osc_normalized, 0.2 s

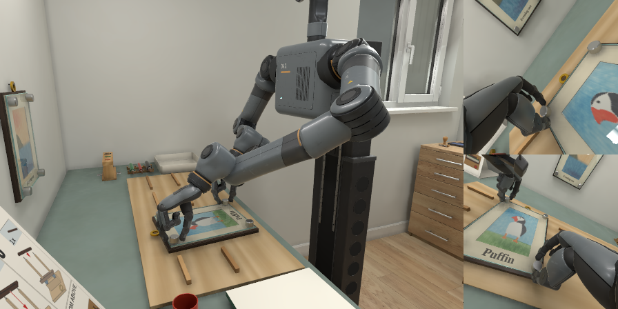R 385 2 45, -1 22 -98, 99 -16 -5, 13, tips 16 26 123, 25 66 125, 6 45 64, -13 42 57. L 596 187 46, 9 19 -98, -98 17 -6, 14, tips 17 -26 123, 25 -67 125, 6 -45 64, -13 -42 57. Base. Camera 735 886 425, -38 -89 -23, -92 39 0

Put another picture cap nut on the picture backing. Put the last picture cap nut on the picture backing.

[0.009, 0.012, 0.001, -0.279, -0.100, 0.584, 0.67, 0.000, 0.000, 0.000, 0.000, 0.000, 0.000, 0.000, -0.001, 0.012, -0.001, -0.001, 0.010, -0.005, 0.007, -0.007, -0.282, 0.057, 0.588, 0.66, 0.000, 0.008, 0.000, 0.000, 0.000, 0.000, 0.000, 0.000, 0.034, 0.000, 0.006, 0.032, 0.000, 0.000, 0.000]
